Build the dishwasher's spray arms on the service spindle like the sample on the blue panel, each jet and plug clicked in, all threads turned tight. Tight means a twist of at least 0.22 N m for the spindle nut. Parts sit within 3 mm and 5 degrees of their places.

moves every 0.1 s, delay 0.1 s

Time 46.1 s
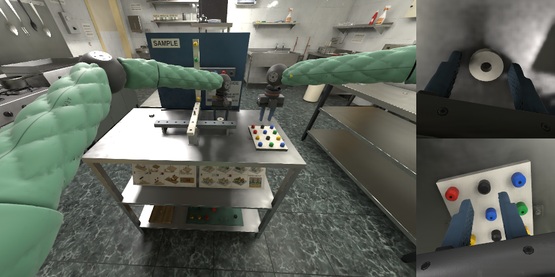C537 R573590404500600500600500496032e654507309 L518605433500600500400500504058e419521357

hold
L499498499500500500460
L499498499500500500460
L499498499500500500460
L499499499500500500460
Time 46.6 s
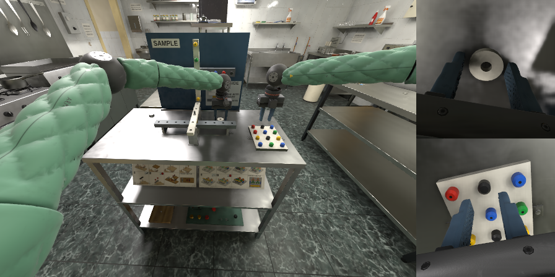C537 R573590404500600500600500496032e654507309 L519605433500600500400500504039e419521357

L499499499500500500490
L499499498500500500490e509504502
L499497498500500500490e508504502
L498491498e506505502
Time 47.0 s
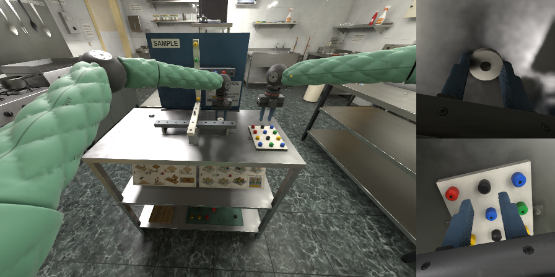C537 R573590404500600500600500496032e654507309 L519605433500600500400500504036e420521357

L495484497e502501500
L490476491e495493497
L484470485
L477468479
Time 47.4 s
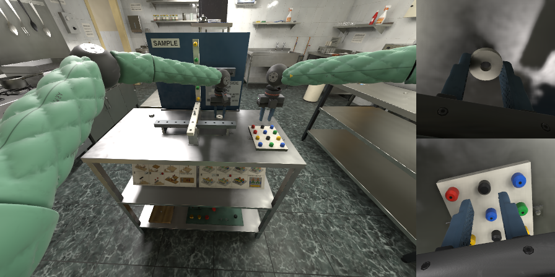C537 R573590404500600500600500496032e654507309 L516598430500600500400500504036e417517355

L472467476
L470468474e472485488
L470470473e473485487
L469470472e470487485
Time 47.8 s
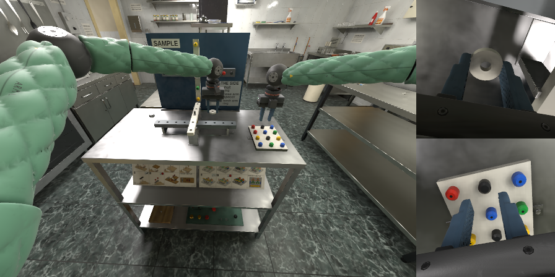C537 R574590404500600500600500496032e654507310 L504585420500600501400500504036e403508349

L469472472e471489485
L469474472e471491484
L470476473e473493485
L474483477e478497488
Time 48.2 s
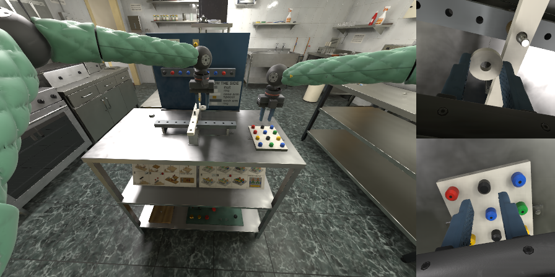C537 R574590404500600500600500496032e654507310 L491573409500600501400500504036e387500340

L479490482e484500492
L487498488
L492503493
L496503496
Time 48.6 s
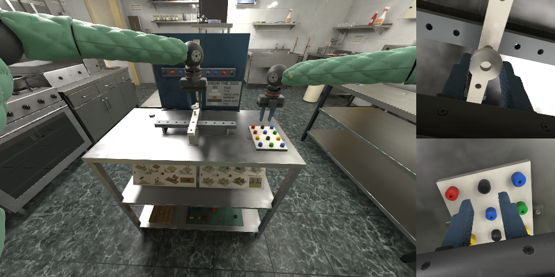C537 R574590405500600500600500496032e654507310 L484570402500600500400500504036e378498335

hold
hold
hold
L499502500
L499506500
